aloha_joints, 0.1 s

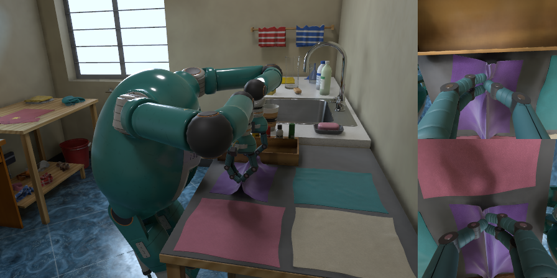R joints 97 60 -71 134 94 -87 -83, 325 -112 59, -1 1 -100, -100 3 1, 0, tips 0 -7 143, 12 5 143, -12 2 145. L joints 97 51 -70 129 -87 90 97, 333 75 59, 0 1 -100, 100 -4 0, 0, tips 0 2 143, 12 -9 145, -12 -10 145. Torso joints 451. Base. Camera 516 -1000 524, -29 89 -35, 95 30 -4
[1.699, 0.890, -1.217, 2.244, -1.526, 1.577, 1.685, 0.00, 0.000, 0.002, 0.143, 0.012, -0.009, 0.145, -0.012, -0.010, 0.145, 1.690, 1.039, -1.238, 2.336, 1.637, -1.518, -1.445, 0.00, 0.000, -0.007, 0.143, 0.012, 0.005, 0.143, -0.012, 0.002, 0.145, 0.451, 0.000, 0.000, 0.000]

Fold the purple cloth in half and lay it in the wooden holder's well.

[1.718, 0.898, -1.196, 2.242, -1.492, 1.591, 1.682, 0.00, 0.000, -0.011, 0.136, 0.012, 0.002, 0.141, -0.012, -0.001, 0.141, 1.713, 1.047, -1.217, 2.333, 1.677, -1.533, -1.448, 0.00, 0.000, 0.004, 0.136, 0.012, -0.002, 0.140, -0.012, -0.010, 0.139, 0.451, 0.000, 0.000, 0.001]
